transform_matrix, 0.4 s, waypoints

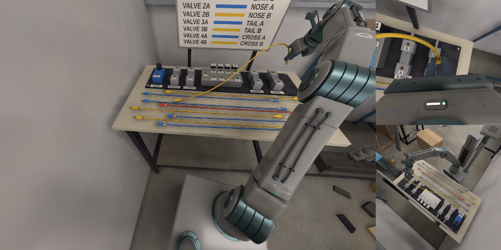R 755 -174 158, 55 7 -83, 42 -88 20, 14. Base. Camera -4 168 454, 59 14 -79, 24 -97 0
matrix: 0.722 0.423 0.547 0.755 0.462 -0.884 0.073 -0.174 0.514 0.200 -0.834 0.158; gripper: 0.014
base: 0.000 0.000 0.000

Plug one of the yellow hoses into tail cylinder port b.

matrix: 0.692 0.244 0.679 0.790 0.225 -0.967 0.118 -0.161 0.686 0.071 -0.724 0.134; gripper: 0.000
